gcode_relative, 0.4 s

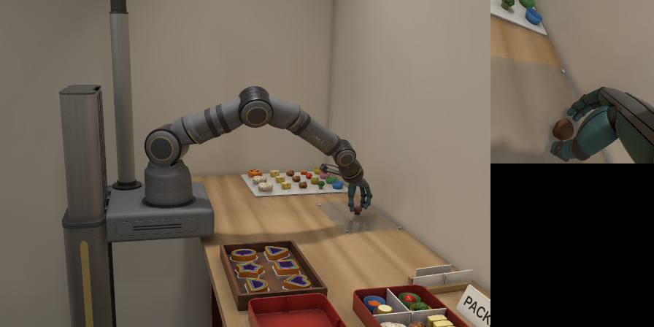R 647 45 36, 0 0 -100, 87 50 0, 44, tips 12 11 104, 17 67 106, 3 68 106. Base. Camera 9 -1390 547, 18 95 -24, 98 -19 1

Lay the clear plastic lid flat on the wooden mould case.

G91 G1 X0.3 Y0.6 Z-0.2 A0.0 B0.0 C0.0 S33.8
M100 (thumb) 0.1 4.9 0.0
M100 (index) 0.0 -4.9 0.0
M100 (middle) 0.0 -6.3 0.0
